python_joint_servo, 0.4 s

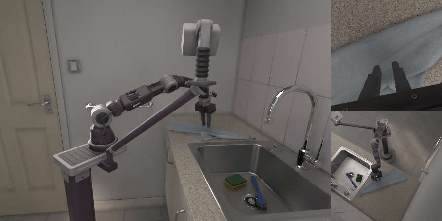R joints 29 65 41 46 -38 64 3, 699 -205 969, 25 -1 -97, -6 -100 0, 24. Camera -315 -684 1359, 76 60 -27, 62 -78 2
arm.servo_j([0.513, 1.135, 0.720, 0.808, -0.668, 1.111, 0.059])
arm.gripper.move(0.024)

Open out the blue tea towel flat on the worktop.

arm.servo_j([0.549, 1.207, 0.823, 0.746, -0.689, 1.113, -0.278])
